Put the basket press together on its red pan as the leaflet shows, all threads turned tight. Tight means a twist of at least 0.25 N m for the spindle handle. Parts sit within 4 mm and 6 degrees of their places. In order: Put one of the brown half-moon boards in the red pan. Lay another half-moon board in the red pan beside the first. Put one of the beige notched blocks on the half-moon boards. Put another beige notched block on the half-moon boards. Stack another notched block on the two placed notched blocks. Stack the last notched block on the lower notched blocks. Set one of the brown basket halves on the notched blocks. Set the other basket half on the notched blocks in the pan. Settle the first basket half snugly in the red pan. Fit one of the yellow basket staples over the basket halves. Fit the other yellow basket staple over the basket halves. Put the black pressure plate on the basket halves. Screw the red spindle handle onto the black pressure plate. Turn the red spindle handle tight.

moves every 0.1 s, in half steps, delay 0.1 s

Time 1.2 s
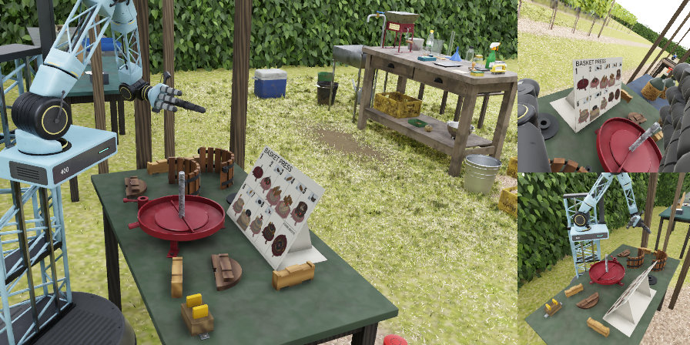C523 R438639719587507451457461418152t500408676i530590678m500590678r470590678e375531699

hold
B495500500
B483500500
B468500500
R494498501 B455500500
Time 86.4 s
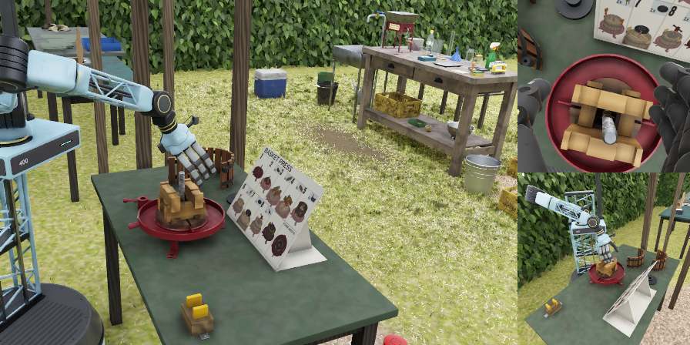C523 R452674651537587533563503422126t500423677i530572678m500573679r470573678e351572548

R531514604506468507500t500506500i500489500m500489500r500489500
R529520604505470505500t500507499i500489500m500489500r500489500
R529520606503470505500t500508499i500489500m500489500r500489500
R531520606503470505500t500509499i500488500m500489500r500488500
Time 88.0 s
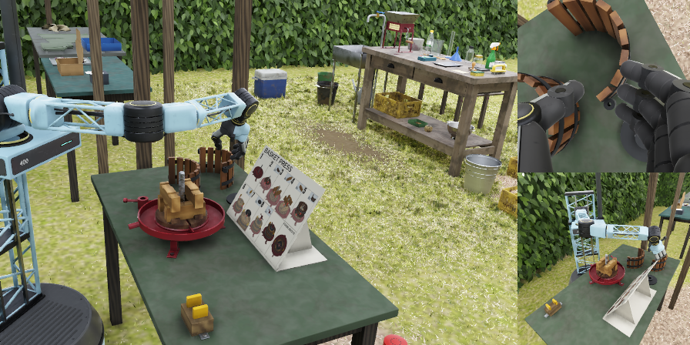C523 R477690741476584548596527501039t500465676i530527678m500527679r470527678e419624614

R524518585499478504500t500502500i500499500m500500499r500499500
R520514571499482502500t500505500
R514510556500486500500t500506499i500498499m500498499r500498499
R508506533500492500500t500512496i500494498m500494498r500494498
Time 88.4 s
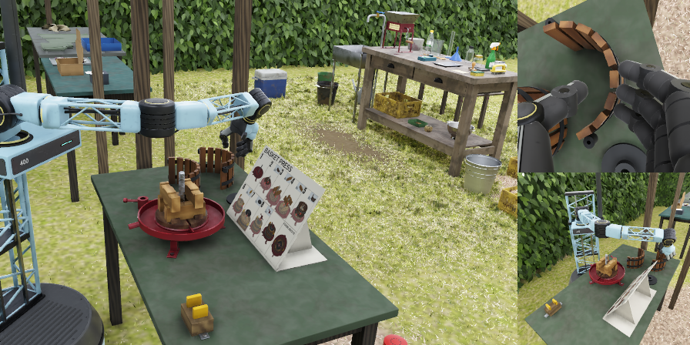C523 R481694758466583543594530516034t500469676i530526678m500526678r470525678e423629642

R505502513t500501500i500501500m500501500r500501500
Rm500503501
R500498498500500498500
hold
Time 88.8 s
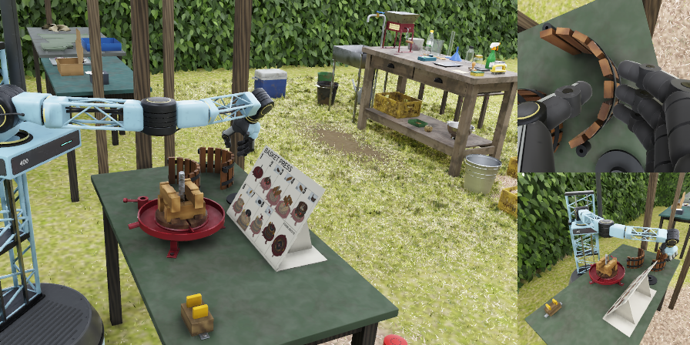C523 R482694761464583542593530519029t500473675i530525678m500525677r470525678e423631651

R498514500
R494536501500498500500
R492552502
R495554503
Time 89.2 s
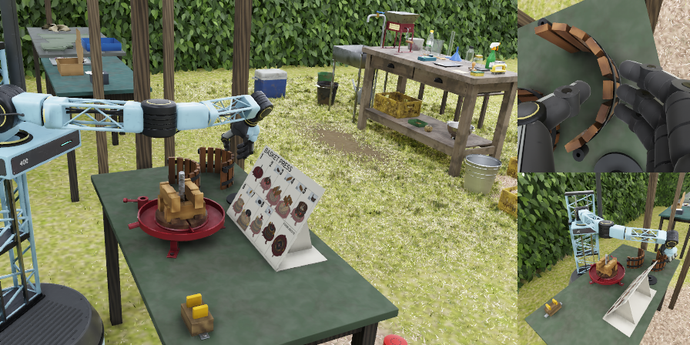C523 R481699761464584542593530520031t500471675i530526678m500526678r470526678e423632651

R496542501
R498526500
R500514498
hold
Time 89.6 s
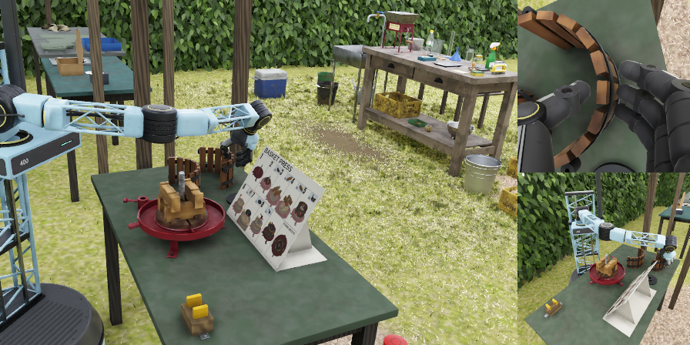C523 R480707761464583542593530520031t500471676i530526678m500526678r470526678e423637651

hold
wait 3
Rt500503500i500497500m500497500r500497500
Rt500504500i500496500m500496500r500496500
Ri500496500m500496500r500496500
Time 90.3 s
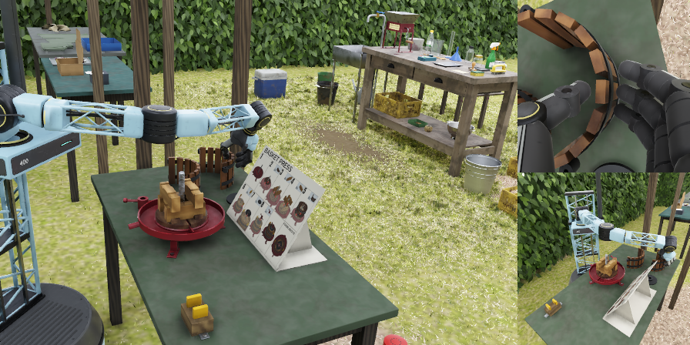C523 R480707761464584542593530520029t500472676i530525678m500525678r470525678e423637651

Rt500504500i500496500m500496500r500496500
Rt500504500i500496500m500496500r500496500
Rt500504500i500496500m500496500r500496500
Rt500504500i500496500m500496500r500496500
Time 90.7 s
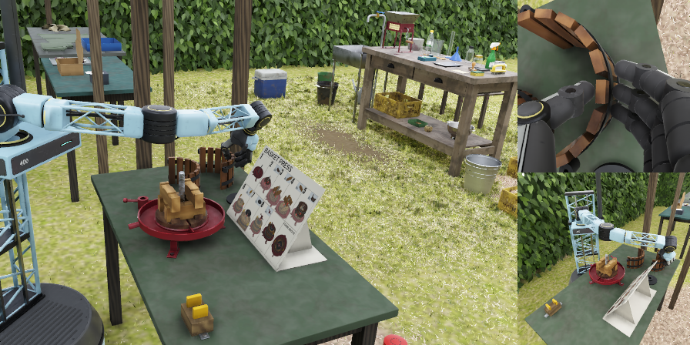C523 R480707761464584542593530520020t500477675i530520678m500520678r470520678e423637651

Rt500504500i500496500m500496500r500501500
Rt500504500i500496500m500501500
Rt500504500i500496500m500501500
Rt500499500i500496500
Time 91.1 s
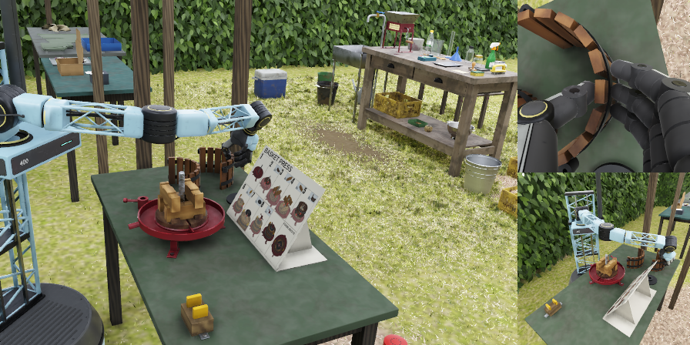C523 R480707761464584542593530520015t500481676i530515678m500519678r470520678e423637651

Ri500496500
Ri500495500
Ri500495500
Ri500495500
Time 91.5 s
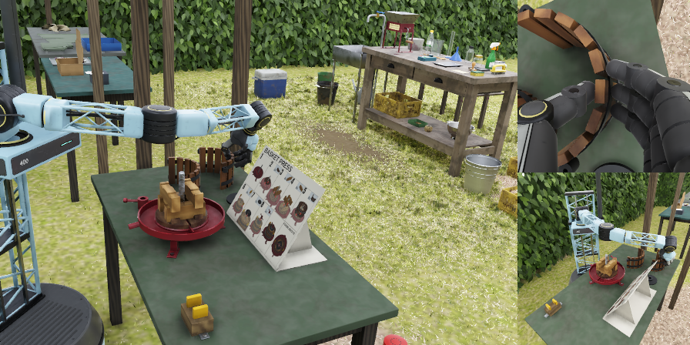C523 R480707761464584542593530520016t500480676i530510678m500519678r470521678e423637651

Rt500506498i500498499m500497499r500497499
Rt500515494i500494496m500492497r500492497
R500500500500498500500t500517493i500493496m500490497r500491497
R500490500t500513495i500494497m500493498r500494498
R500478500t500514494i500493497m500492497r500493498
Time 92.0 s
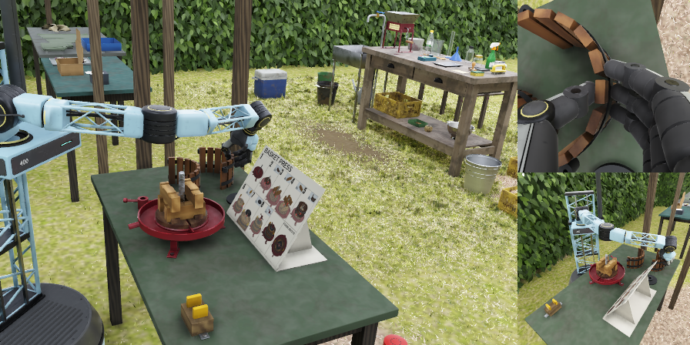C523 R480707761464584541593530520011t500483675i530509677m500517677r470518677e423638651

R500456498t500515494i500492497m500491497r500492498
R500436498t500518492i500491496m500489496r500491497
R500428498t500521490i500490495r500490496
R498434499t500522489i500489495m500488495r500489496
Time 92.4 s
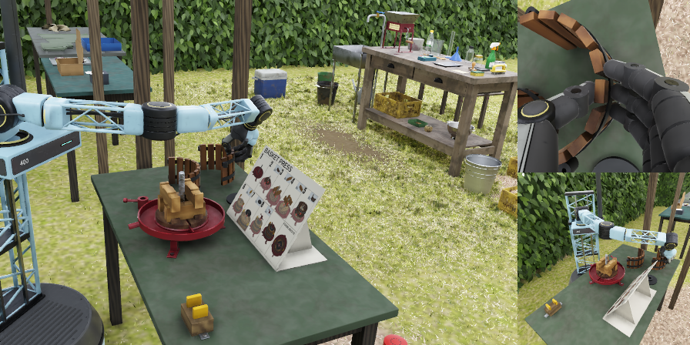C523 R481700761464584541593530520011t500483675i530508677m500517677r470518677e423633651

R498456499m500487495r500488496
hold
hold
hold
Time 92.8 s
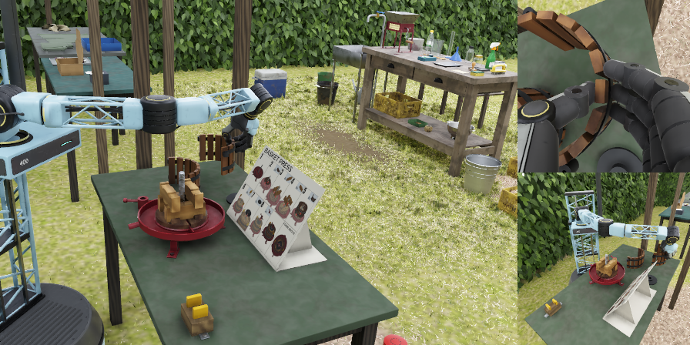C523 R480691761464584541593529520010t500483675i530508677m500517677r470518677e423629650

hold
R499472496e500480500
R499448488
R499424465502502501500
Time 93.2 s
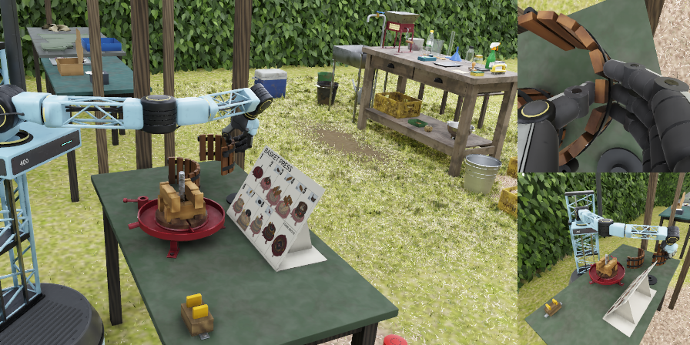C523 R480690761464584541593530520010t500483675i530508677m500517677r470518677e423627650

R499420440503502503500
R502436411
R500456395500502502500
R500474386500504502500
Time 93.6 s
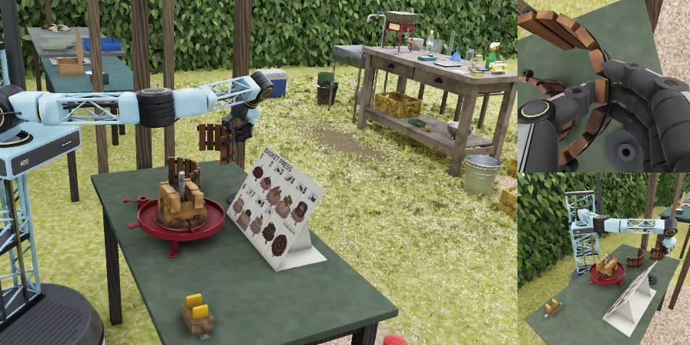C523 R481675749465583542593530520010t500483675i530508677m500517677r470518677e423620638

R499482383
R501486382503502503500
R501488382503502503500
R501486382500504502500
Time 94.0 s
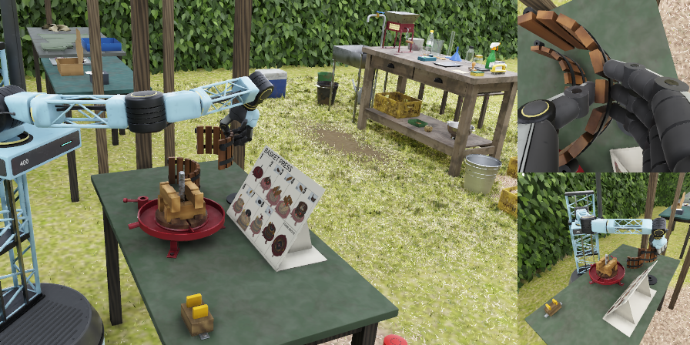C523 R481671726466583544594529517010t500483675i530508677m500517677r470518677e419618616

R499486385e470490417
R499486385500502502500e470488423
R499486385501502504500
R501486384501504504500
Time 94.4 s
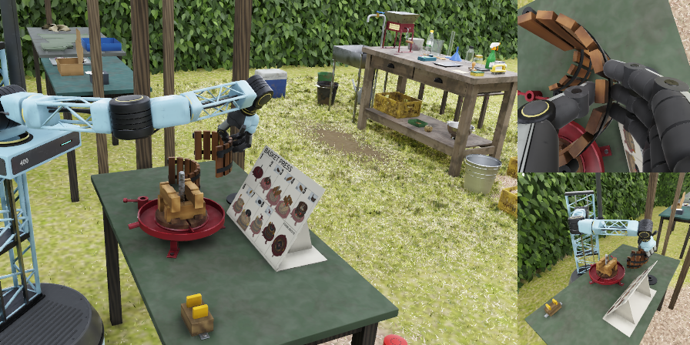C523 R481669701467583545594529515010t500483675i530508677m500517677r470518677e412616597

R499486385
R499486385500502502500
R499488385500502502500
R499490385500504502500
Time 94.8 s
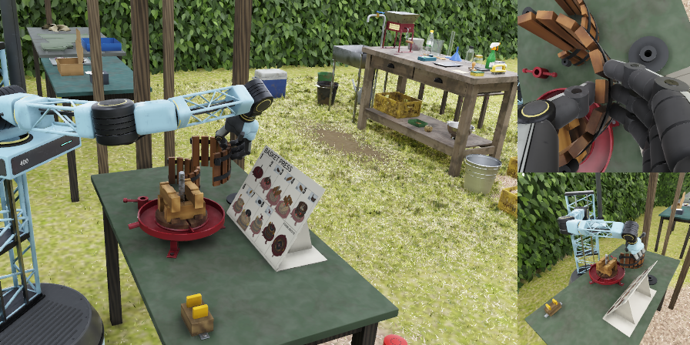C523 R481666676468582547595530513010t500483675i530508677m500517677r470518677e405616582

R495498386
R485522394500502502500
R477548409500502502500
R473562437
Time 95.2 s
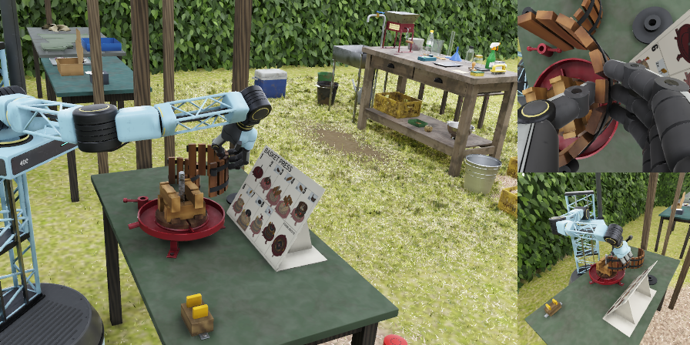C523 R479667652469582548595530511010t500484675i530508677m500517677r470518677e396617569

R474562461500500502500
R477554481e479522476
R483540490
R491518496
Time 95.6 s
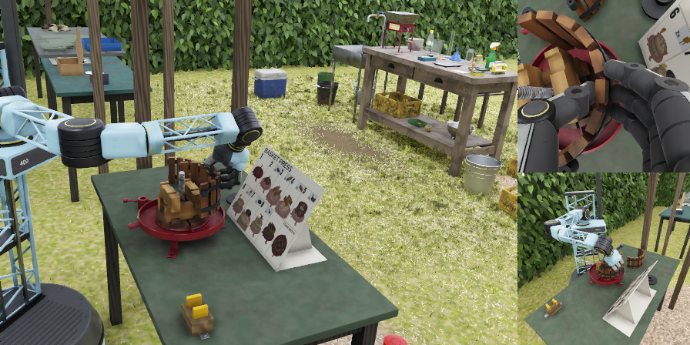C523 R474681643469582549595530510010t500484675i530508677m500517677r470518677e389624560

hold
Ri500490496m500486495
hold
R498498499
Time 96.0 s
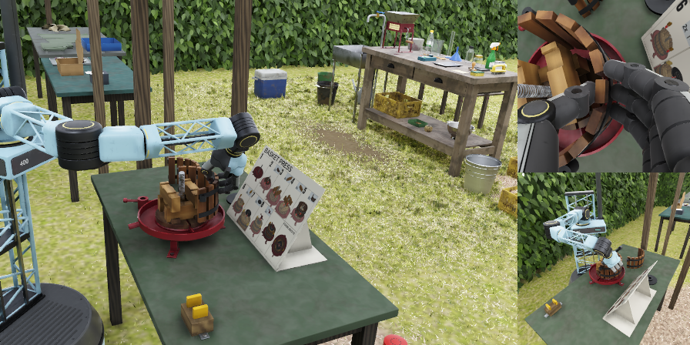C523 R473683642469582548595530511010t500484675i530508677m500517677r470518677e389625560

R493506498502500500500
R486514495
R484520494502502500500
R486522495
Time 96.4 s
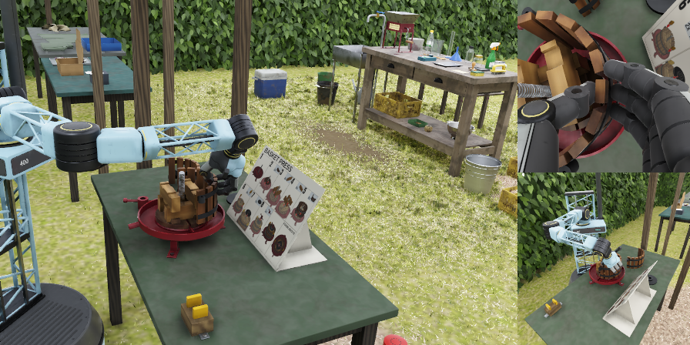C523 R471685642469582549595529511010t500484675i530508677m500517677r470518677e387626558

R491522496
R493522496
R493514496
R495504495
